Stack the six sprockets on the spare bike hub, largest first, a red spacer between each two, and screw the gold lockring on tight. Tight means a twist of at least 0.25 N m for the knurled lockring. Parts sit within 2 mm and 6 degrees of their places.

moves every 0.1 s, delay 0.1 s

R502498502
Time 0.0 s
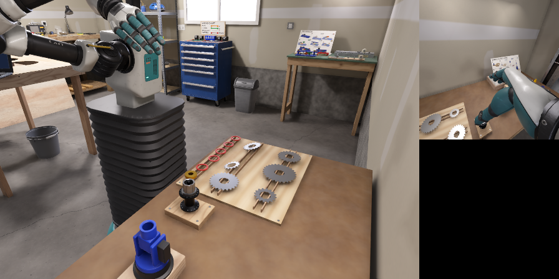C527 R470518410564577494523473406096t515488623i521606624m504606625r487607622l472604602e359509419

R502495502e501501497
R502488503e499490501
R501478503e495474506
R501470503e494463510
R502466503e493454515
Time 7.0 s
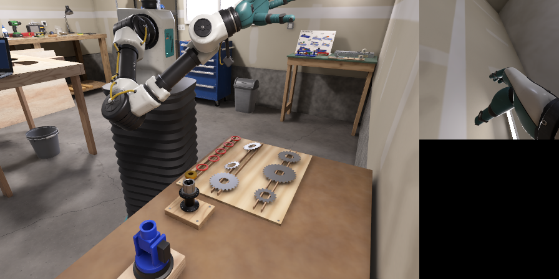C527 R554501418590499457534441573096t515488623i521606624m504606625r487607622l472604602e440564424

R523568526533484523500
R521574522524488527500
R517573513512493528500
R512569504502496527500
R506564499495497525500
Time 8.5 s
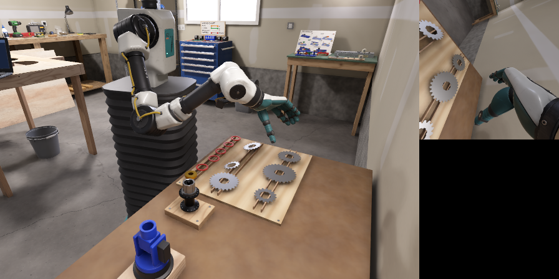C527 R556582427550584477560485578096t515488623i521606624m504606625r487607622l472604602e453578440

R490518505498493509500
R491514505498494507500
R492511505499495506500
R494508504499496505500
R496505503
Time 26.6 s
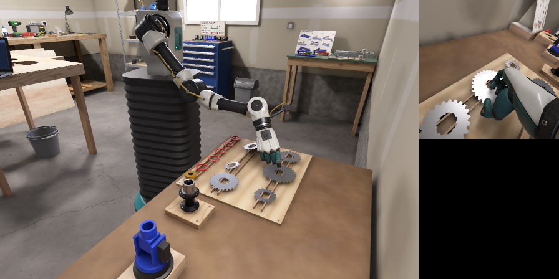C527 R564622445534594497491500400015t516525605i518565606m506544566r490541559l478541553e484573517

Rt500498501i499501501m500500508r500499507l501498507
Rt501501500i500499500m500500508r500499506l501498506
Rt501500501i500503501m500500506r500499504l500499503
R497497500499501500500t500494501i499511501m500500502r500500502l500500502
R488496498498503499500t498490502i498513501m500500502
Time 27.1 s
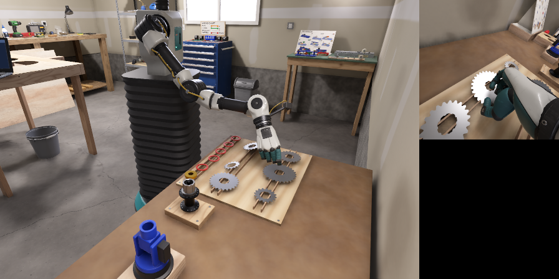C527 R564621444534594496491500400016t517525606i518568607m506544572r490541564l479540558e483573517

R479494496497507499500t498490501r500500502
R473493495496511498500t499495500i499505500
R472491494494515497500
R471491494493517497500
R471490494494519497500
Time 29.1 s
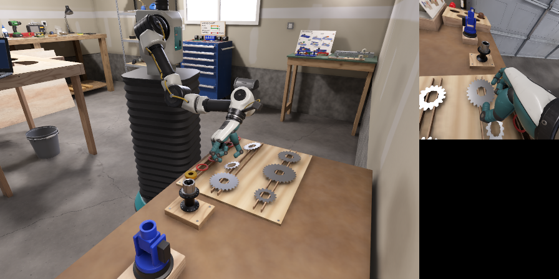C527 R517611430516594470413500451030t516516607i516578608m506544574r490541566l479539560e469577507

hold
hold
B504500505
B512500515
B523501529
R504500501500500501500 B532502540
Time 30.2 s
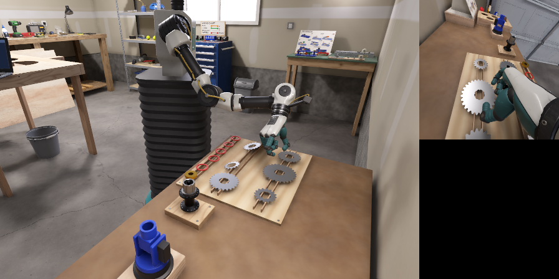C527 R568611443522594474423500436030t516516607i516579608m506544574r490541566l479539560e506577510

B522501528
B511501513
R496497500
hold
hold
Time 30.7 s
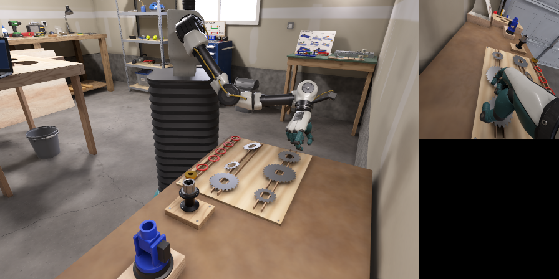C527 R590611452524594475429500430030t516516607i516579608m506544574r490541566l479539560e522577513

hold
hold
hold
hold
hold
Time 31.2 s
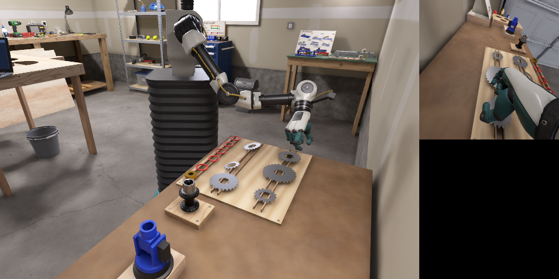C527 R590611452524594476429500430030t516516607i516579608m506544574r490541566l479539560e522577513

R495498499500504500500
R492500496500508500500
R486505492500512500500
R481510489500515500500
R475514486500517500500
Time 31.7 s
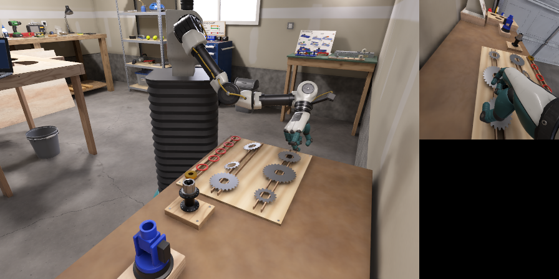C527 R587612450522594474423500436030t516516607i516579608m506544574r490541566l479539560e523576512

R473516484500517500500
R472516484500516500500
R475514485500514500500
R478510488500511500500
R482507490500507500500
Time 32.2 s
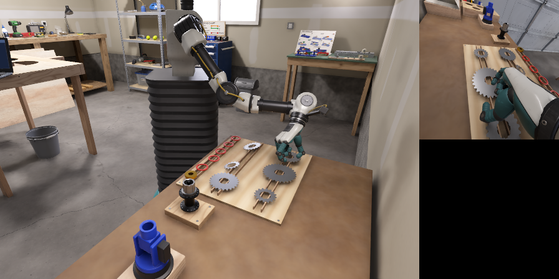C527 R575620443514594469409500459030t516516607i516579608m506544574r490541566l479539560e521575508

R488503494
R494500498500501500500
R498498501
hold
hold
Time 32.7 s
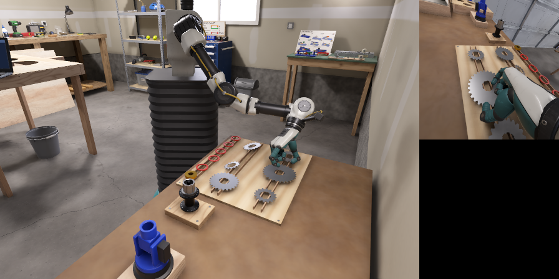C527 R570622440512594468406500465030t516516607i516579608m506544574r490541566l479539560e519575505

R499496502501497502500
R498495503503493503500
R497494504504489505500
R497495503505486507500
R498495503506483508500
R498496503507482507500
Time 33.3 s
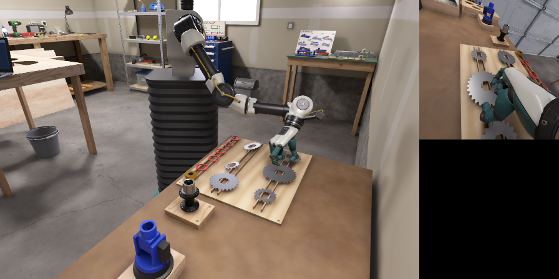C527 R569621441509597475413495451030t516516607i516579608m506544574r490541566l479539560e516576505

R498497503508482506500
R497498503508482506500
R497499503508482506500
R498499503507482505500
R498499502507484504500
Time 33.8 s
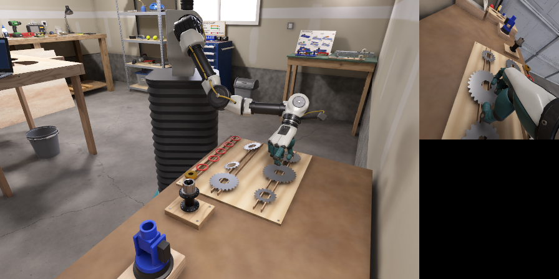C527 R568621442504599489430495428030t516516607i516579608m506544574r490541566l479539560e512577503

R498500502506486503500
R498501503505489502500
R498501503504492502500
R499500502502495501500
R499499501
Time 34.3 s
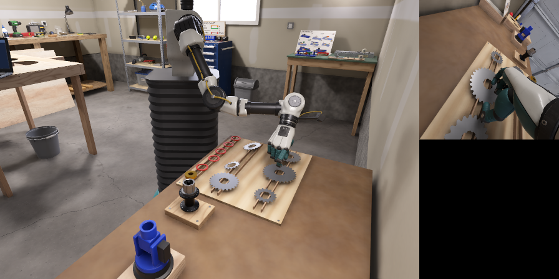C527 R568622444500600499448499415030t516516607i516579608m506544574r490541566l479539560e507578500

hold
hold
hold
R499505501
R500511501
R500514501
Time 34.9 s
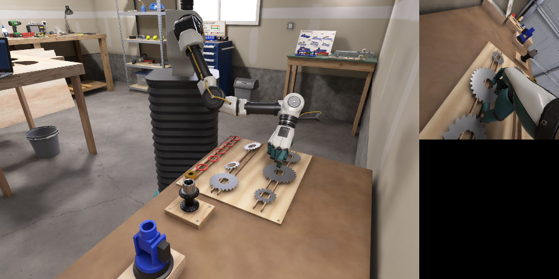C527 R568623443500600499449500414030t516516607i516579608m506544574r490541566l479539560e507578500

R500510501
hold
hold
hold
Rt501504499i501494500
Rt501506500i500499500
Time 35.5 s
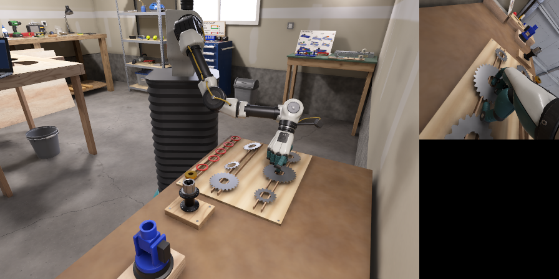C527 R568628444500600499449500414030t516516607i516579608m506544574r490541566l479539560e507579502

Rt500504499i500496499m500500499r500500499l500500499
Rt500504500i500495500m500499500r500499500l500499500
Rm500499500
Ri501495500m500500501r500500501
Rt500499499i500499499m500501500
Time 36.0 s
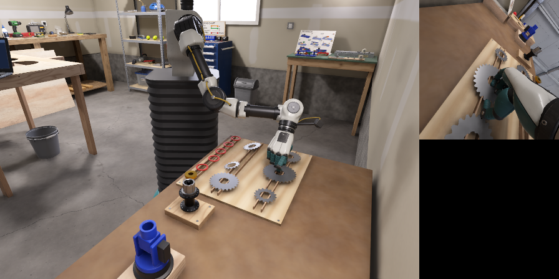C527 R568628444500600499449500414021t516521607i516573608m506543574r490540566l478539560e507579502

R499499501t500501499i500497498m500501498r500501498l501501498
Rm500500497r500500497
R499499501t501504499i501496499m500500497l501500497
R499500501m500500497r500500497l500500498
Rm500500497l500500498
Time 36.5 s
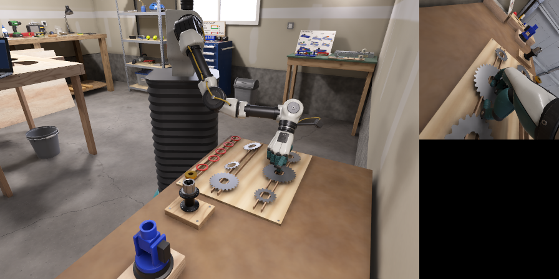C527 R568628444500600500449500414021t517521606i517572607m506544571r490540563l479539557e507579502

R499501501r500501498
R499501501501500500500t500504499i500495499m500500498r500501498l500501498
R499500501
Rt500505499i500494498m500500497r500501498l500501498
hold
Rt500506498i501493498m500500497r500501498l500501498
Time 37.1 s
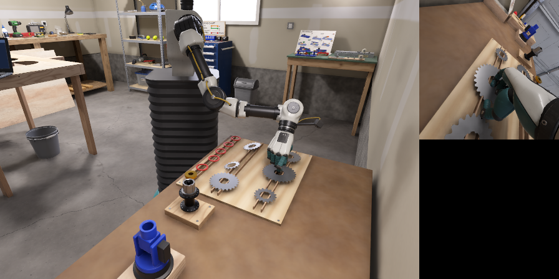C527 R568628444500600500449500414021t517522606i517571607m506544568r490541560l479540554e507579502

R499499501t500503499i500496499
Rm500500501l501500500
Rr500499501l501499501
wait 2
R499497501
R499496501
R499493501m500500501r499500501l500500501
R499490501r499500500
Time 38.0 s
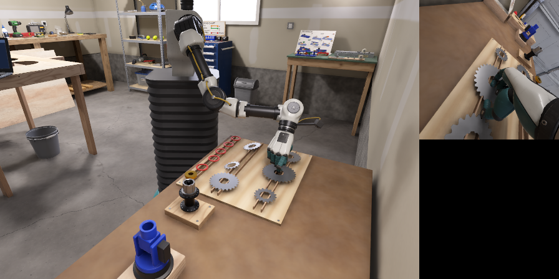C527 R568628444500600500449500414021t517522606i517572607m506544567r490541559l479540554e507579502

R499486501m500500499r500501499l500501500
R499485501l500501499
R500484500t500502500i501496499
R500485500
R499489501i501495498m500501499r500500499l500500499
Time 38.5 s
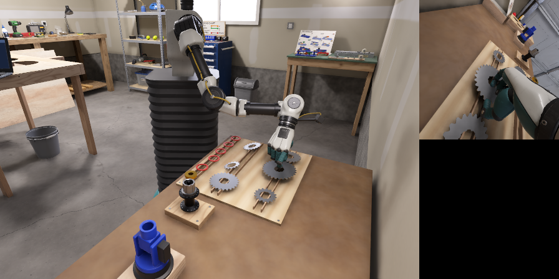C527 R568622444500600500449500414020t517522606i517572608m506544566r490542559l478541553e507578500

R499494501t500503499m500501498r499501498
Rt500504499i501494498
Rr500500499
Rm500500501
R501493499499499500500r500499501l501500501
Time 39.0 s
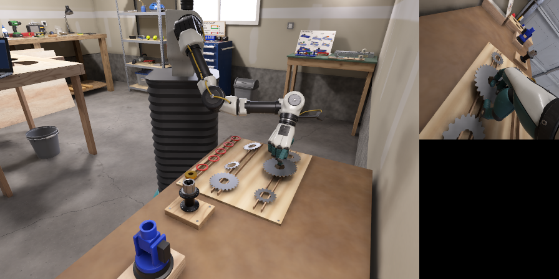C527 R568621444500600500449500414021t516522606i517571608m506545564r490543557l478541552e507578499

R504484494499497500500m500499502
R507473489499493500500r500500502
R509464485499489500500
R510458482499486500500
R512455481499483500500
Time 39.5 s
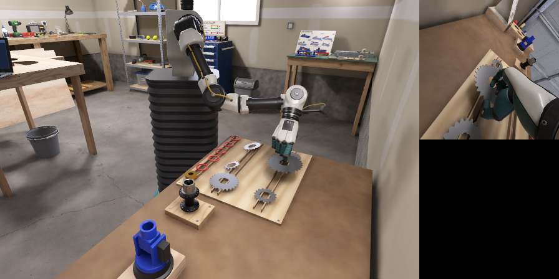C527 R570613440500600500457500410020t516522606i517571608m506544566r490542559l479541553e508575496

R512456482500482500500
R510461484501483501500
R508470487501486501500
R505479491501488501500
R503487495500491501500
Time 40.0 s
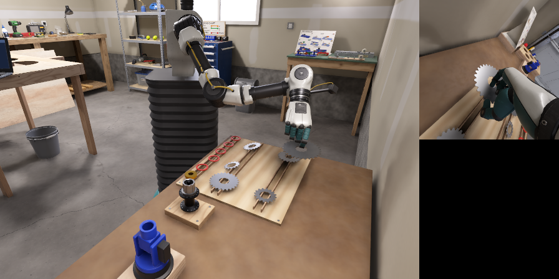C527 R576595431499600500482500402020t516522606i517571608m506544566r490542559l479541553e509567488

hold
hold
hold
B500500499
B500500492
B500500480
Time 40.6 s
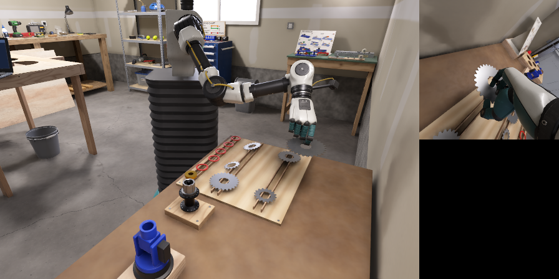C527 R577592429498600501490500401020t516522606i517571608m506544566r490542559l479541553e508566487

B500499464
B500499451
B501499439
B501499431
B500499425
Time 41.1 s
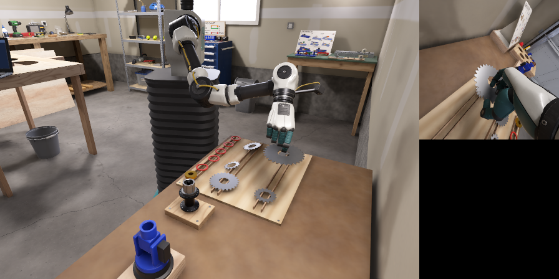C527 R549592414498600501474500404020t516522606i517571608m506544566r490542559l479541553e488566482

B500499424
B501499426
B501499431
B500499440
B500499452
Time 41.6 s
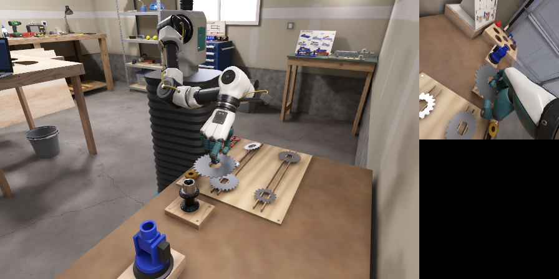C527 R505592401498600501451501413020t516522606i517571608m506544566r490542559l479541553e465566481

B500499464
B500500479
hold
hold
hold
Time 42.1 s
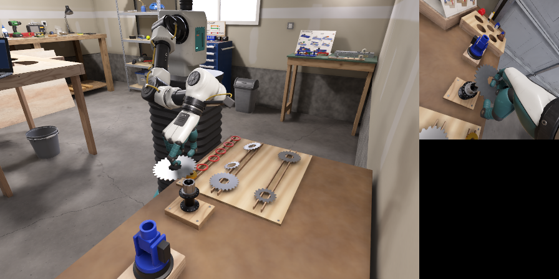C527 R483592399499600502442501419020t516522606i517571608m506544566r490542559l479541553e453566482

hold
hold
hold
R499497497499496500500
R499497493499492500500
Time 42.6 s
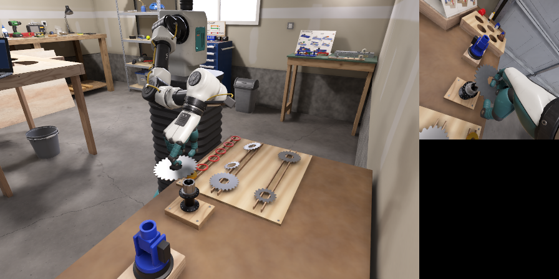C527 R484592399499600502442500419020t516522606i517571608m506544566r490542559l479541553e453566482

R498499487499488500500
R498502484499485500500
R498505480499483500500
R498507480500483500500
R498507480501484500500
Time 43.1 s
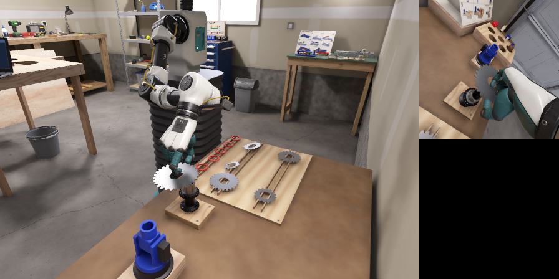C527 R483594391498600501462500408020t516522606i517571608m506544566r490542559l479541553e450564481

R498506482501486500500t501504500i501493497m500500501l500499501
R498505483501489501500
R498504486501492501500
R500502492i500495497m500500501r500499501
hold
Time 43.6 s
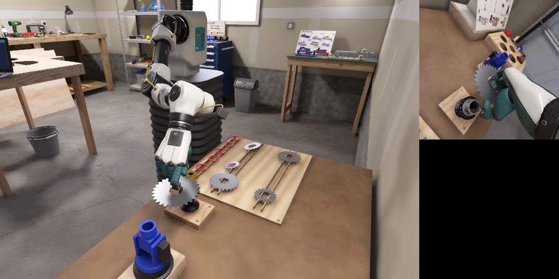C527 R482598382497600503480503402021t517521607i517571608m506544567r490542559l478540554e454560478

hold
hold
hold
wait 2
R498497502
hold
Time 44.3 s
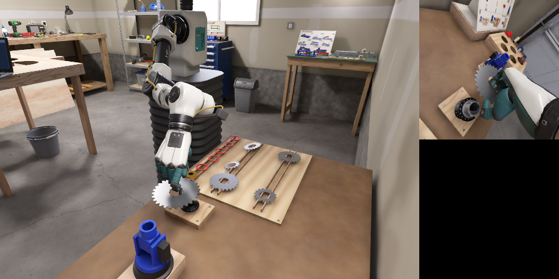C527 R483599381497600503481502402021t517521607i517571608m506544568r490541560l478540554e455560478

hold
hold
R503495510500500499500
R506494520501499498500
R508495530504498498500
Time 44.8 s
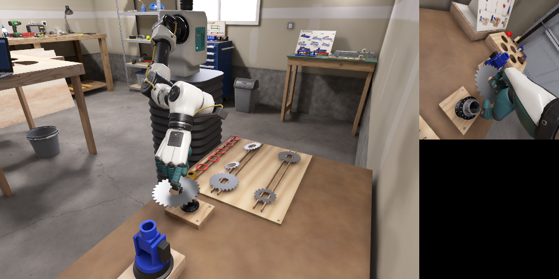C527 R483598384498600504481503402021t517522607i517571608m506544568r490541560l478540554e451561479

R509498534508498498500
R509501530511499499500
R508502524511499500500
R507503518510499500500
R505502515507499500500
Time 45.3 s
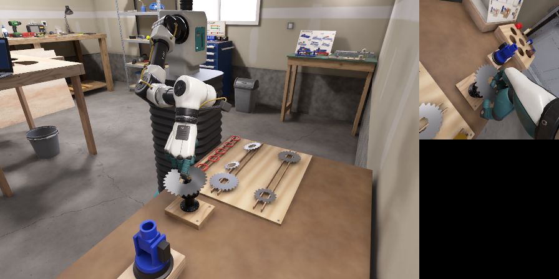C527 R487599397499599517483516403021t517522607i517571608m506544568r490541560l478540554e448562480

R503501510504499500500
hold
R499497502501500500500
R499497501
hold
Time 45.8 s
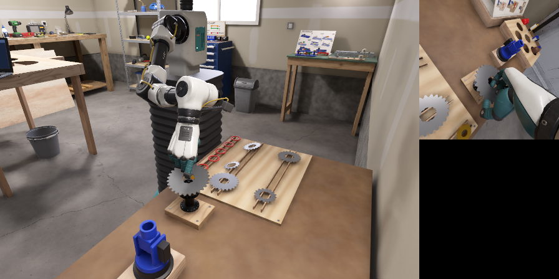C527 R488600400499597523484522404021t517522607i517571608m506544568r490541560l478540554e449562480

Rt499504498i501495498m500500501r500500501l501500501
hold
R500498502499500500500
R500502501
R499505501499500499500
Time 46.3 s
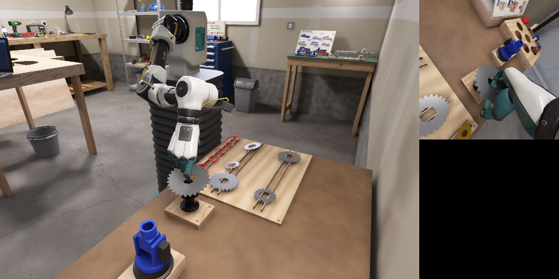C527 R488600400499597522484522404020t517522607i517571608m506544569r490541561l479540555e449562480

R499506501
R499503502t500505499i501493497m500500499r500500499l500500499
R500500502
R500499502t500506499i501492497m500500498r500501498l500501498
R500499503
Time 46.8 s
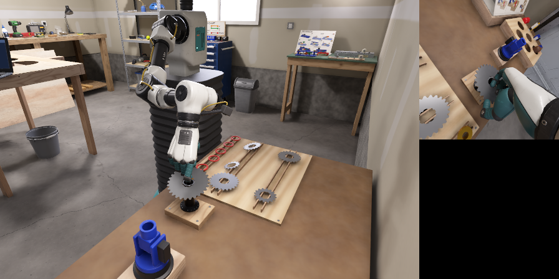C527 R488603400500598522484522404020t517522607i517571608m506544568r490541560l479540555e448563481

hold
R500499503
Rt500504499i501495498
R500499503497500501500
R500500504494500501500m500500501r500499501l500499501
hold
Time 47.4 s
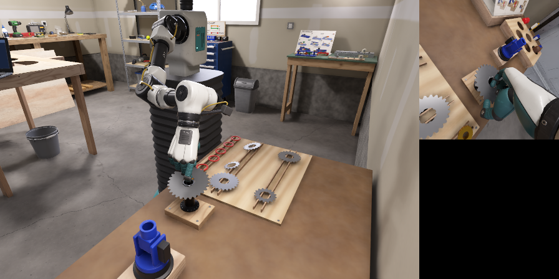C527 R488603400499598521484520403020t517522607i517571608m506544567r490542559l479541553e448564481

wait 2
R500499502t500502499i501495498m500500501l500500501
Rt500501500i500498500m500500501l500500501
Rt500499500i500501500m500500499l500500499
Rt500497500i500504500m500500499l500500499
Rt498495501i499506500
Rt499495501i499507500m500500503r500500502l500500502
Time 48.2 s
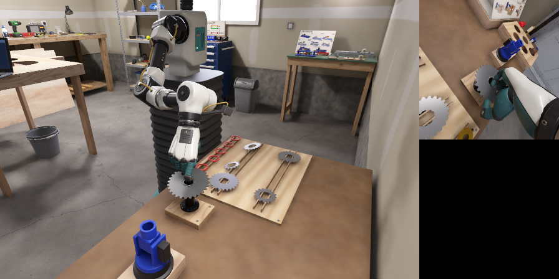C527 R488603400499599516484516403022t517521607i517572608m506544567r490541560l478540554e446565482

Rt500496500i499506500m500500505r500499504
Ri499505500m500500505r500499505
Ri499505500m500500504r500499503l501500502
Rr500500502
Ri499504501
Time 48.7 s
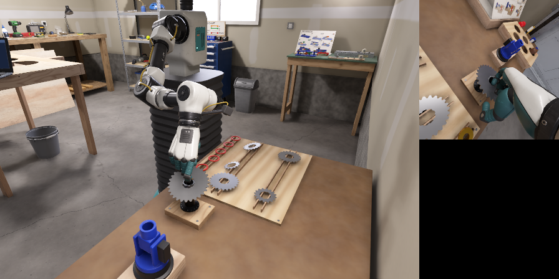C527 R488603401499599516484516403029t516516607i516577607m506544573r490540565l478540556e446565482

Rm500500501l500500502
hold
R499497500i499504502
R499495500l500499501
R499492500i499504502
R499488500
R500483501i500501500
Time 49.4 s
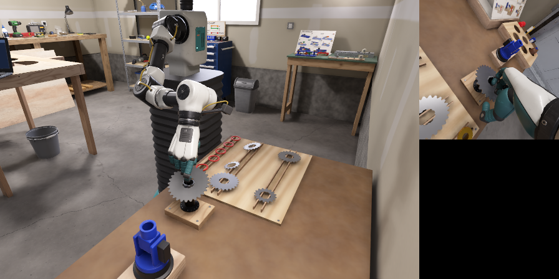C527 R488602400499599517484516403031t516516607i515581609m506543574r490540566l478539560e445564482

R500481502i500497499
R500486502
hold
Ri500499500
hold
